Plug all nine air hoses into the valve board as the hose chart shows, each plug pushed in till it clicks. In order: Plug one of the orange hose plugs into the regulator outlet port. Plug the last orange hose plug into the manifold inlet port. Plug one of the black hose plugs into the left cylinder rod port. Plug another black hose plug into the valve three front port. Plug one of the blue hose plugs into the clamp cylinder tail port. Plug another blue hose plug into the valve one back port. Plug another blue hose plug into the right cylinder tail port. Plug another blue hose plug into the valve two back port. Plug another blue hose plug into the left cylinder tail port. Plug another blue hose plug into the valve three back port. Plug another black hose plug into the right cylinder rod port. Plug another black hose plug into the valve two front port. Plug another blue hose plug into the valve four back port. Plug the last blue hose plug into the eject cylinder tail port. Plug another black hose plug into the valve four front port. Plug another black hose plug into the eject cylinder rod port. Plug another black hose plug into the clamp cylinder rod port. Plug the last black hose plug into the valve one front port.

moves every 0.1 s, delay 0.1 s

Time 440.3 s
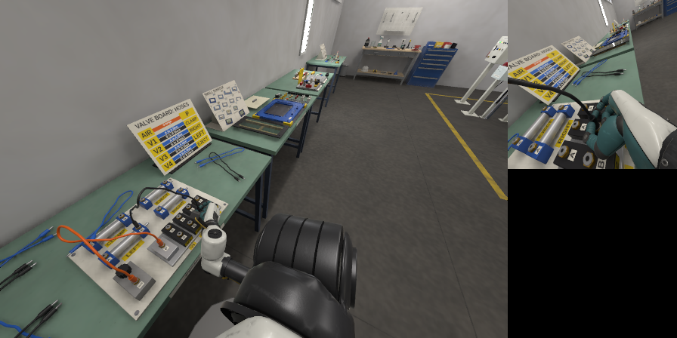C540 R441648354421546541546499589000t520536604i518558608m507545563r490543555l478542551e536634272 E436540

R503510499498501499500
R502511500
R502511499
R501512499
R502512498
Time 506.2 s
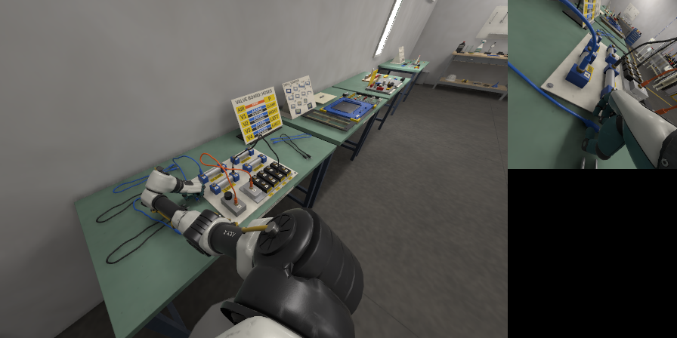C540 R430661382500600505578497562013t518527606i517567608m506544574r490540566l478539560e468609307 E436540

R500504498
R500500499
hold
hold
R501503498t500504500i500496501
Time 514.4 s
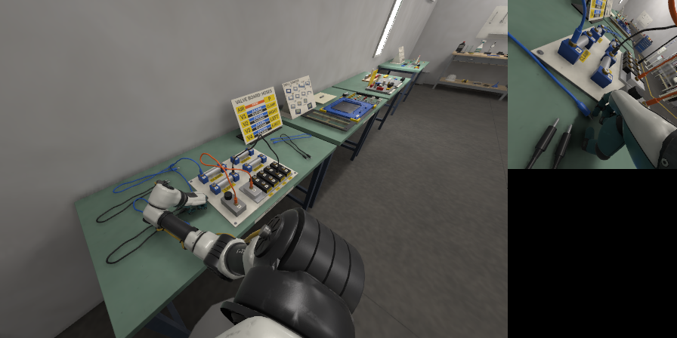C540 R437664366502600499570500572012t518527607i518566608m506543572r490541562l478540556e481623297 E436540

R500498500490500490500r500500502l501500501
R500499500490500489500r500500502l501500501
R500499499490500490500
R500499498493499493500l500499501
R500498498497500497500
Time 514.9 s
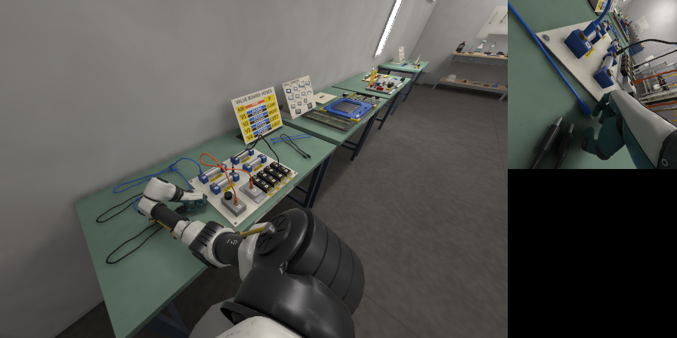C540 R438664365519596481570500572012t518527607i518566607m506543574r490540566l479540558e471614302 E436540

R501498498499500499500
hold
hold
R499495501501501501500
R498490503502503501500
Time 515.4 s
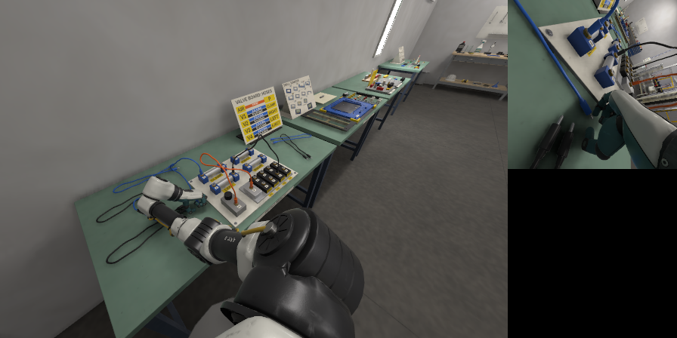C540 R438664365522595478569500572012t518527607i518566607m506543574r490540566l478539559e469613303 E436540

R497487507504507502500
R496490512505511504500
R494494515506512505500
R494497515506512505500
R496498510505509504500
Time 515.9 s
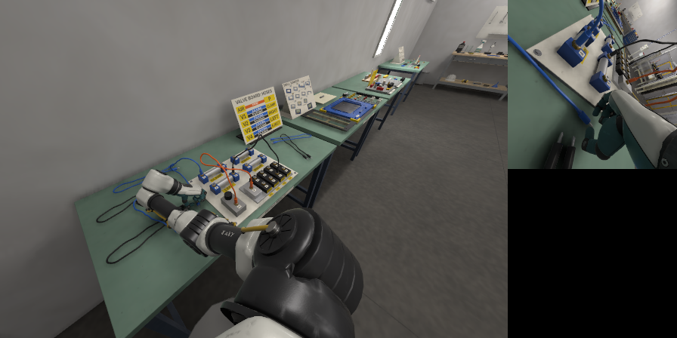C540 R435660371514597482579499561012t518527607i518566607m506543574r490540566l478539559e466607307 E436540

hold
hold
R501498498500500500500
hold
hold
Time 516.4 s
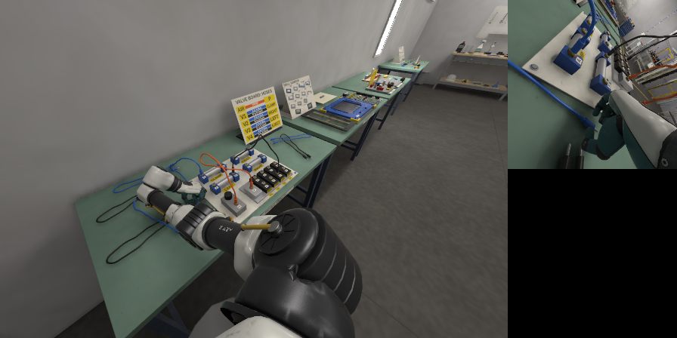C540 R434660374510598486584500555012t518527607i518566607m506543574r490540566l478539559e464604309 E436540

R500499499500501501500
R500499499501502501500
R500502499501502500500
R500506499501501500500
R501507499
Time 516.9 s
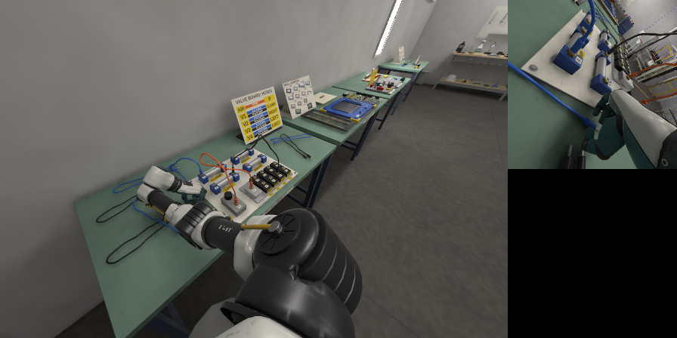C540 R434661374509599486585500553012t518527607i518566607m506543574r490540566l478539559e463603309 E436540

R501504498
R500501498
hold
hold
R501499499t500501500
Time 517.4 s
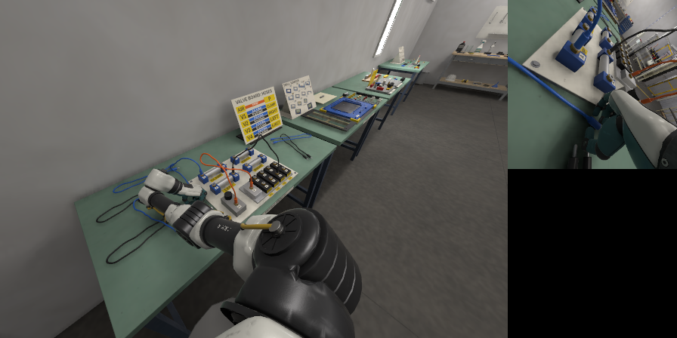C540 R434664374509599486585500553012t518527607i518566607m506543574r490540566l478539559e463602309 E436540

R502501498t499505500i500496501
R502502498
R502502498i501495500
R501500499t500502500i500495500
Ri501495500
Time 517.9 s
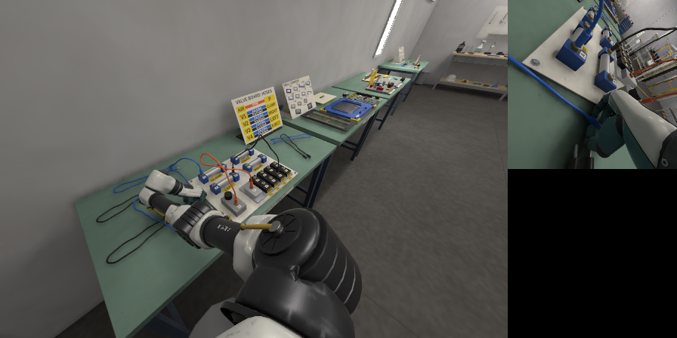C540 R434665374509599487585500553005t517532607i518561608m506543574r490540566l478539559e463603309 E436540

Ri500495501
Rt501506496i501494497m500500499r500500499
Rt502515491i503487491m500500497r500500497l501500497
Rt503521486i504482486m500500497
Rt503519489i504483488m500500497r500500497
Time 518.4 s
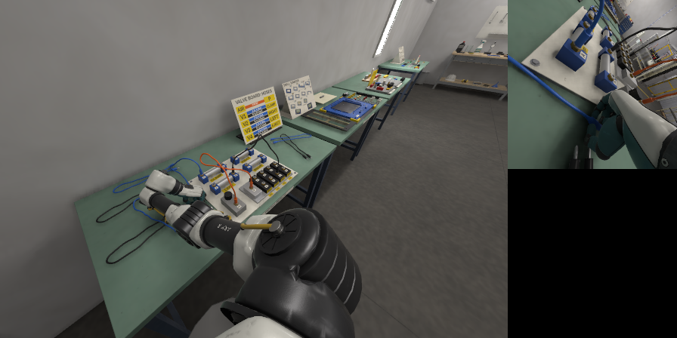C540 R434665374509599486585500553001t517534605i519557607m507543572r490540564l479539557e463602309 E436540

R500496498t503518491i504482489m500500497r500500497l501501498
R501488500500501501500t502513494i503486492m500500497r500500497l501501498
R502478502499501501500t501509497i502489495m500500497r500500497l500500498
R501469501499498501500t501508497i502490495m500500497r500500497l500500498
R499462500498494501500m500500497l500500498
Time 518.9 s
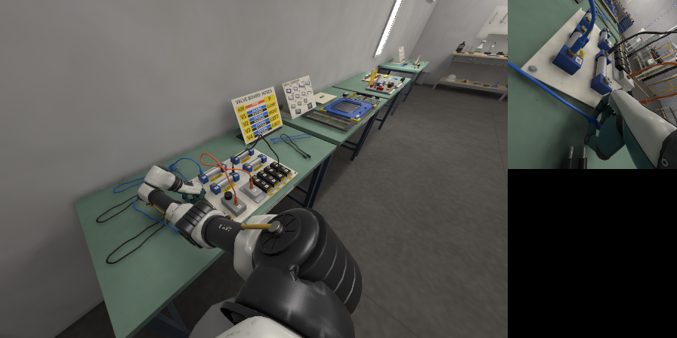C540 R434659375508599485585501552001t517535606i518557608m507544567r490540560l479540554e464603309 E436540

R496460503495486503500t501510495i502489494m500500497r500501497l500501498
R493461506492477506500l500501498
R491462507492472507500t501509495i502490494m500501498
R491462508493470508500t501509496r499501499l500501499
R491464507495470508500m500501499
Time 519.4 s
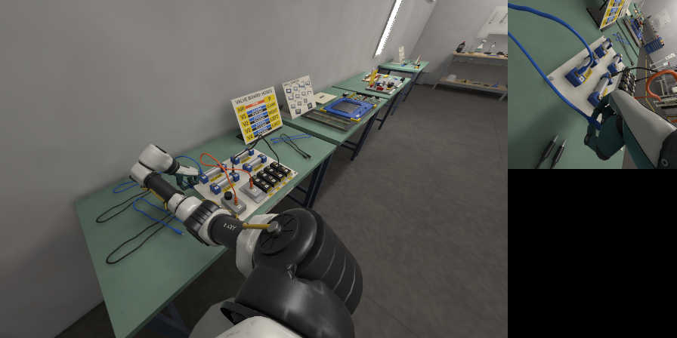C540 R430639377506597477561515578001t517534606i518557608m507544563r490541557l479541551e468605312 E436540

R491464506496469509500r499502499
R491465505498469509500
R492463506499469510500
R493459505499469512500
R494455504499470513500t501510495i502489493
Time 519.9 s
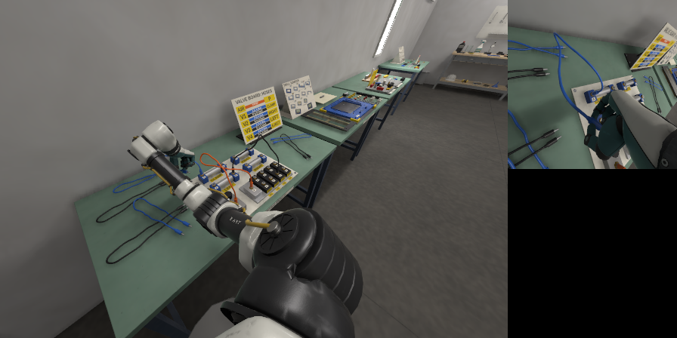C540 R425621381504597475505525597002t517534606i518557607m507545562r490543556l478542551e473604318 E436540

R496450502500471514500
R498446500500472514500t502513494i503487492
R500441497499473515500t502515493i503485491
R502438494498473516500t503517491i504483489
R505441491496473516500t502519489i504482487
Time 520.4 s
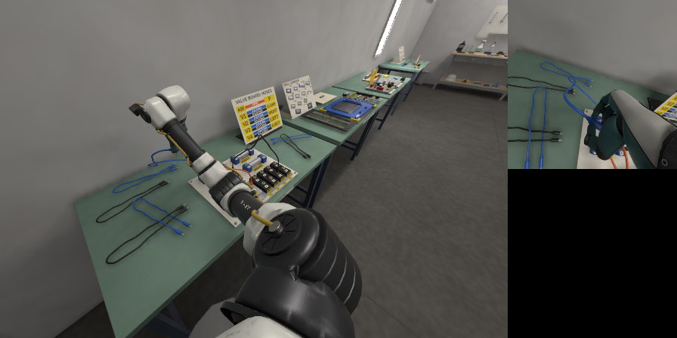C540 R423593382493596473449520584001t517535606i519557607m507545562r490543556l478542551e482595330 E436540

R508449488493473515500t503521488i505480486
R510464485489473514500
R511481484486474512500t503520488i505480486
R511493484484476512500
R511498484484478512500
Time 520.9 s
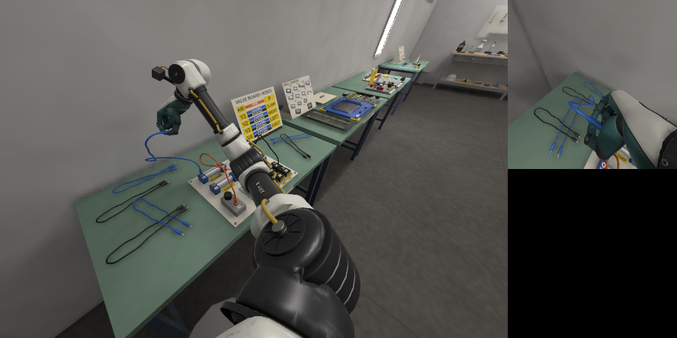C540 R427574374488587452412513545001t517535606i519557607m507545562r490543556l478542551e497582343 E436540

R511501486485482512500
R510501488487486511500
R508500491490490509500
R505500493493493506500t502518490i504482487
R502499495496496503500t502514493i503485490m500501499r500501499
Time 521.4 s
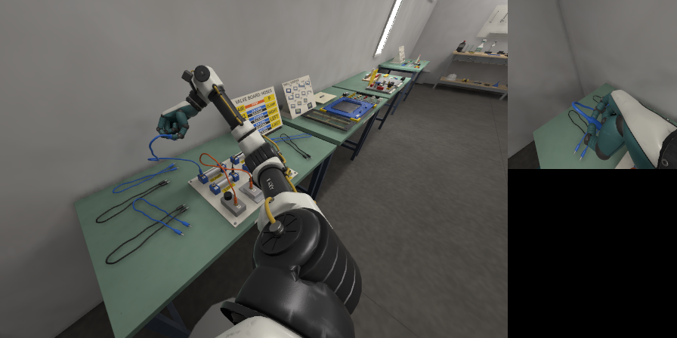C540 R432574367490572432401502517001t517535606i519557607m507545562r490543556l478542551e508579345 E436540

Rt501510496i502489493l500501499
Rt501508497i502490494
hold
Rm500499501l500499501
B500499500
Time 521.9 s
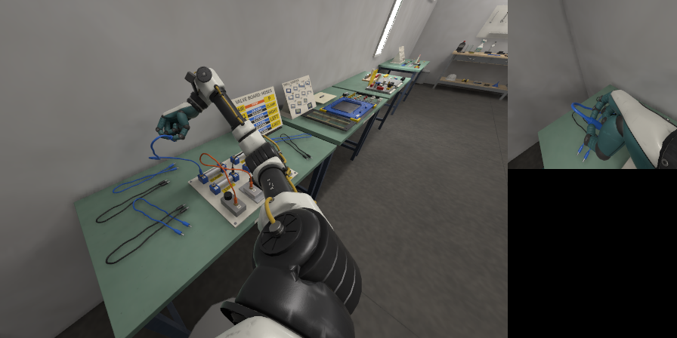C540 R432575367490570430401501514003t517534607i520557607m507546562r490544555l478543550e508579345 E436540

B501494500
B502486500
B502477499
Rt502511495i500490494r500500501l501500500 B503470499
Rt502510495 B504464499
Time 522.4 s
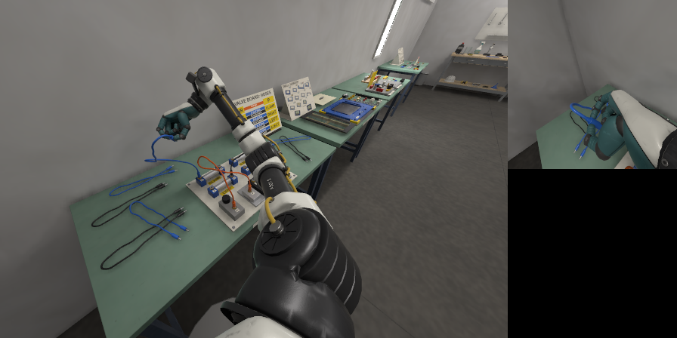C540 R433575368490571430401501514002t517534607i520557607m507545562r490544555l477542551e508579345 E436540

R501499499 B504459498
Ri502491495 B504455498
B505453499
R500497497 B505452499
B505453498
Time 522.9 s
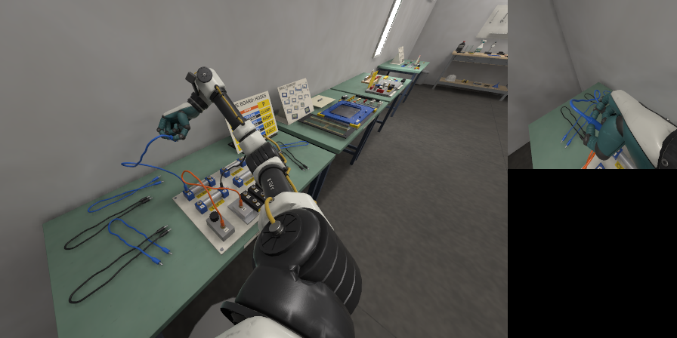C540 R432575367490570430401501515002t518534607i519557607m507545562r490544556l478542551e507579343 E436540

B505455498
B504459498
B504464499
B503469499
B502477499
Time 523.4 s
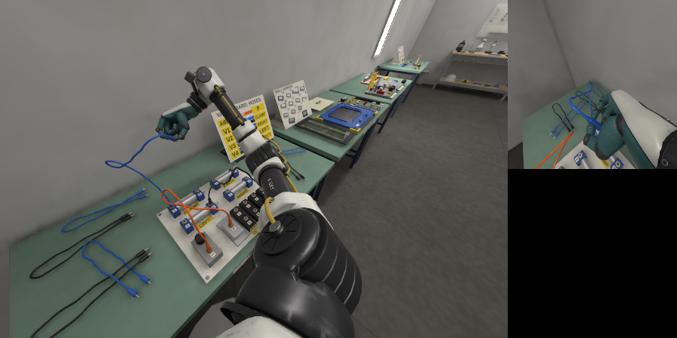C541 R432575366490570430401501514002t518534607i519557607m507545562r490544556l478542551e507579343 E436540

B502485499
hold
hold
hold
hold
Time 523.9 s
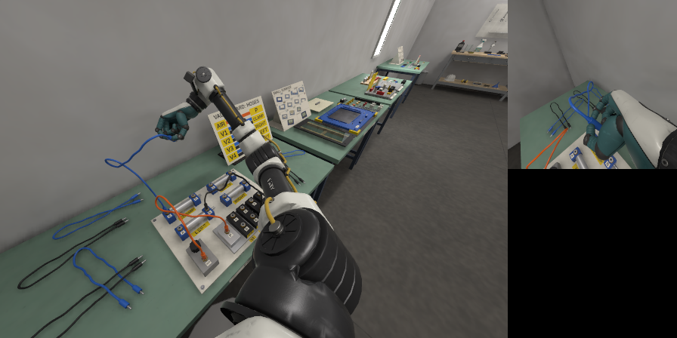C541 R432574366490571430401501514002t518534607i519557607m507545562r490544556l478542551e508579345 E436540

hold
hold
hold
hold
hold
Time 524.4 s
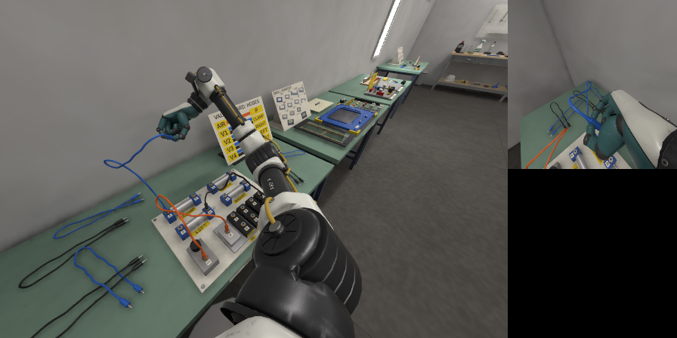C541 R432575367490570430401501515002t518534607i519557607m507545562r490544556l478542551e508579345 E436540

hold
hold
hold
hold
hold
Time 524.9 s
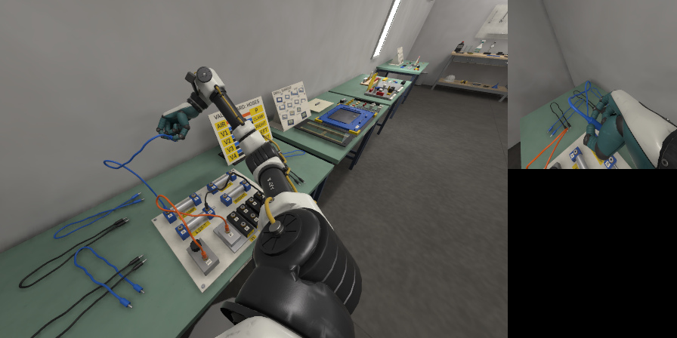C540 R432575367490570430401501514002t518534607i519557607m507545562r490544556l478542551e508579345 E436540

hold
hold
hold
hold
hold
hold
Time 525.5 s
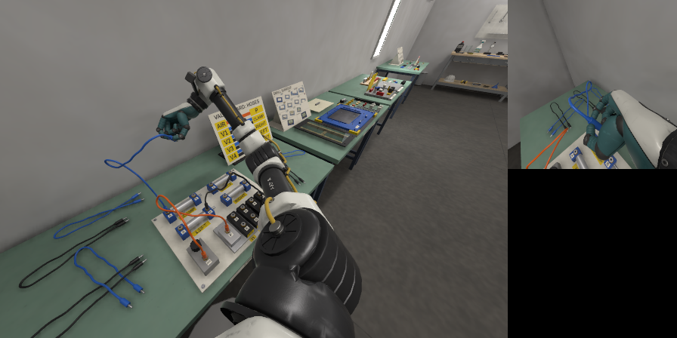C540 R432575367490570430401501514002t518534607i519557607m507545562r490544556l478542551e508579345 E436540

hold
R508497503499501500500
R516497509498502501500
R524497515497503502500
R529498519496504502500
R534502523495505501500
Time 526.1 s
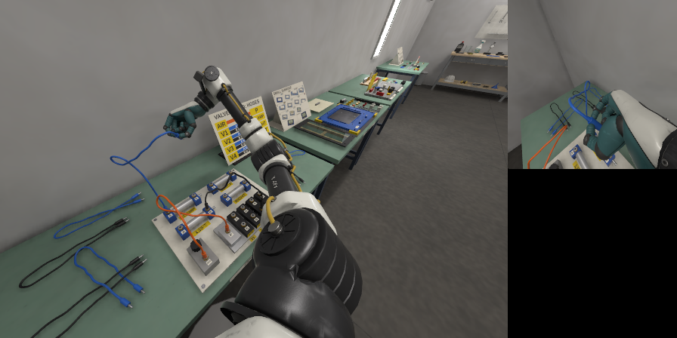C540 R438574371488568428401500517002t518534607i519557607m507545562r490544556l478542551e514576346 E436540

R538510524495505501500
R536524519496504499500
R531536512496502497500
R527543502495498496500
R527543492494494496500t500511494i501490494
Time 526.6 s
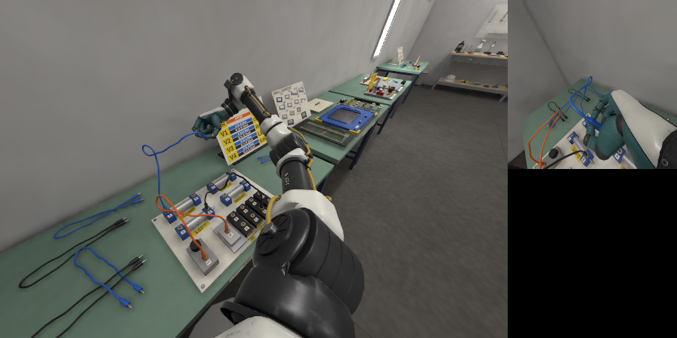C540 R455584382482562424403503524002t518534607i519557607m507545562r490544556l478542551e526572346 E436540

R529540482493491498500t500510495i501491495
R532537475491489500500t500512494i502489494
R531537473490490503500t501515492i503487492
R528541475490493505500t502517490i504485490
R522545478492497505500t502519489i504483489
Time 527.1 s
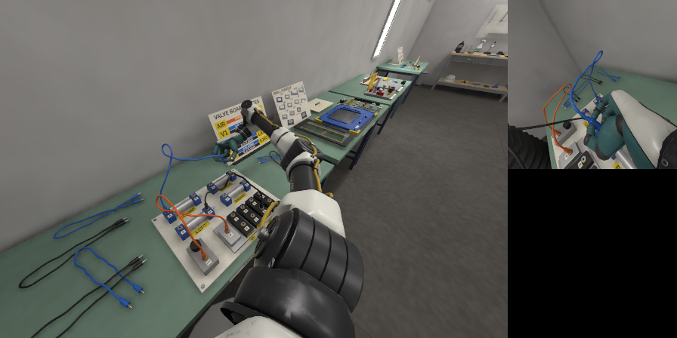C540 R472606374496550413401506509002t518534606i519557607m507545562r490544556l478542551e534575344 E436540

R517548481494500505500t502520488i504482487
R510550485498501502500
R503549486501501500500t502515492i503486491m500501499r500500499
R499536475499498500500t501510495i502489494l500501499
R498523461496494500500t501509496i502490494
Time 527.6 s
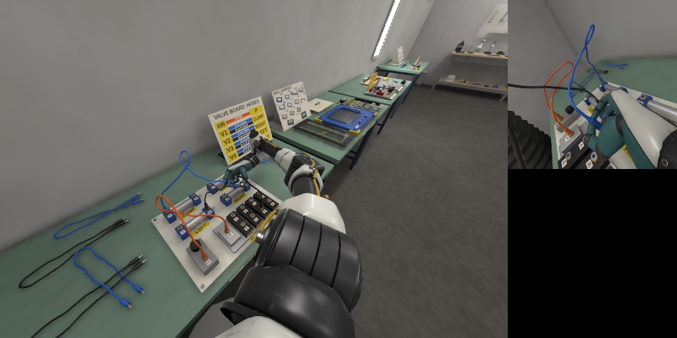C540 R479632365494542410400501507001t518535606i519557607m507545562r490543556l478542551e536586339 E436540

R499511459496493500500t501511494i502489493
R499504464496495501500t502514493i503487492m500499501l501499501
R499499472497497501500t502516491i503485490
R499498480498497500500t502518490i504483489
R500498489i504484489
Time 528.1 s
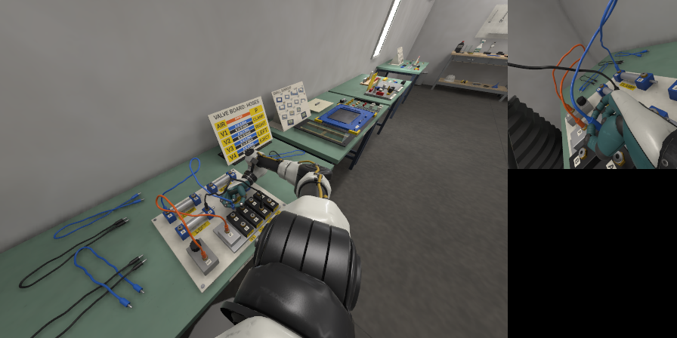C540 R479640347502535406400500498002t518534606i519557607m507545562r490543555l478542550e543589336 E436540

Rt502513493i503487492m500501499l500501499
Rt501509496i502491495
R499498499
Rl500500501
hold
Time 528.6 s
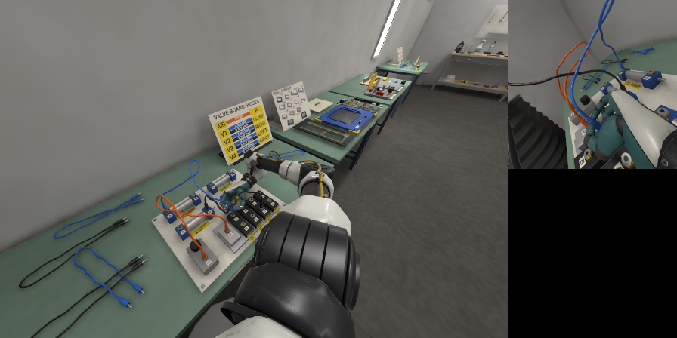C540 R479639344503534406400500496002t518534606i519557607m507546562r490543555l478543550e544588336 E436540

R499498499
hold
Rm500499501
hold
hold
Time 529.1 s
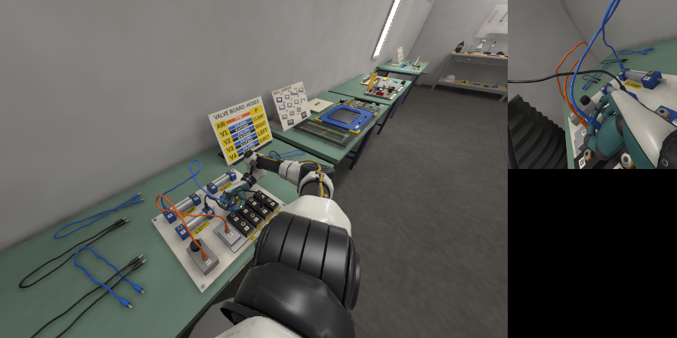C540 R479639344503534406400500496002t518534606i519557607m507546562r490543555l477542551e544588336 E436540

hold
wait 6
R498503499
R498507500
R498508499
R499506499
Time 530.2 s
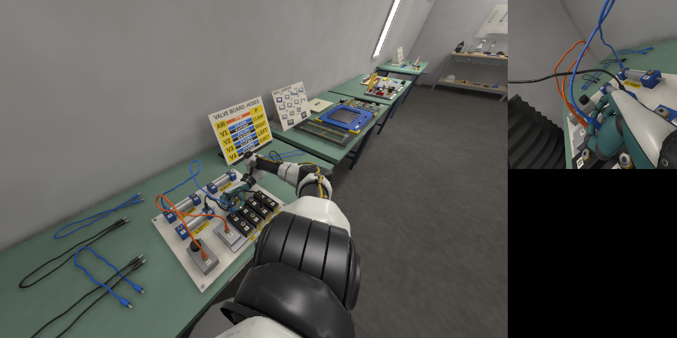C540 R478641345503534406400500496002t518534606i519557607m507545562r490543555l477542551e543590335 E436540

R500504499
R501503500
R501501501
R501500501t501511495i501489494r500500501l501499500
R501500502t501513493i502487492
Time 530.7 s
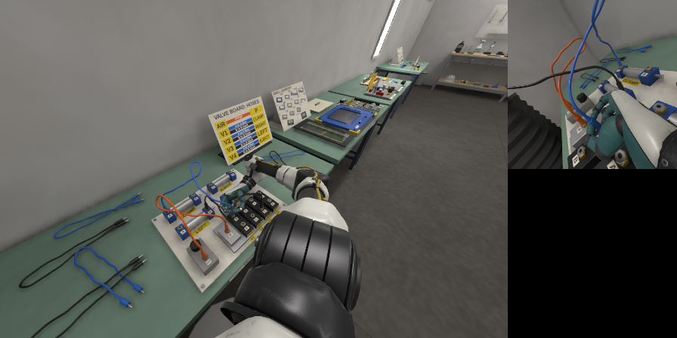C540 R479644345503534406400500496002t518534606i519557607m507545562r490543555l477542551e541593335 E436540

R501500503t502515492i504485490
R500500505t502517491i504484489
R498500505t502519490i504482487
R499501502t503521488i505480485
R500502499
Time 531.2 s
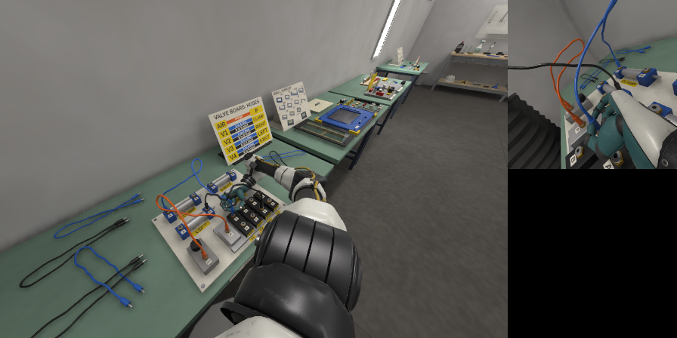C540 R478644347503534406400500496001t518535606i519557608m507545562r490543556l478542551e539595335 E436540

R501502498
Rt502520489
hold
hold
R502501500508500500500
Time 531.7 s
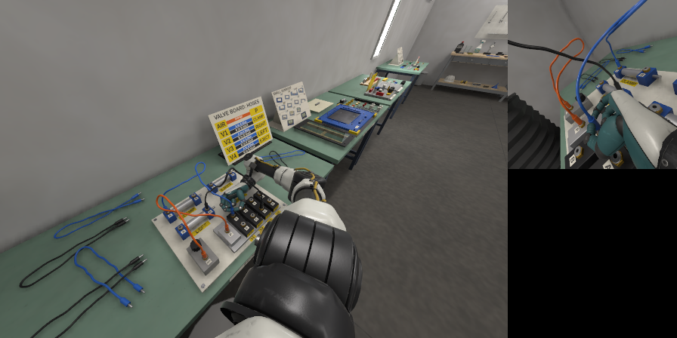C540 R478644347503534406400500496001t518535605i519557607m507545562r490543556l478542551e539595335 E436540

R503503499515500500500
R503504499511500500500
R503506500
R503507500
R503508500501501499500
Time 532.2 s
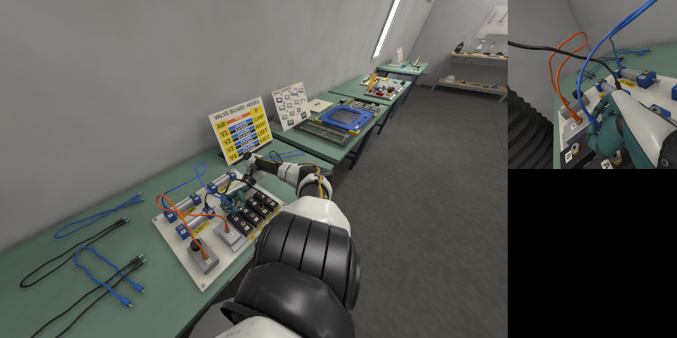C540 R479646347503546411400499496001t518535605i519557608m507545562r490543556l478542551e543590336 E436540

R503508501t502520488i504480486
R504507501
R504507502
R502506502
hold
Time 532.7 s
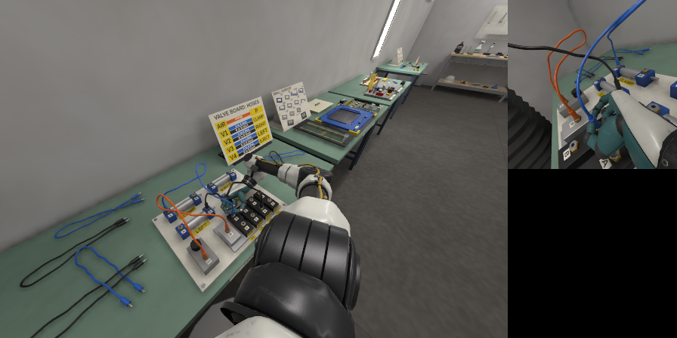C540 R479648347503547412400499496000t519536604i519558608m507545562r490543556l478542551e543591336 E436540

R501505501
R501506500
R501506499
R502507499
R503507499
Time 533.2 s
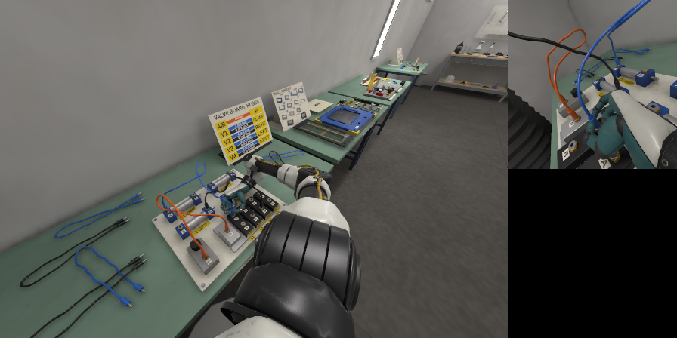C540 R479648348503547412400499496000t520536604i519558608m507545562r490543556l478542551e543592336 E436540

R503507499
R503507500
R502505500
R502503500
hold
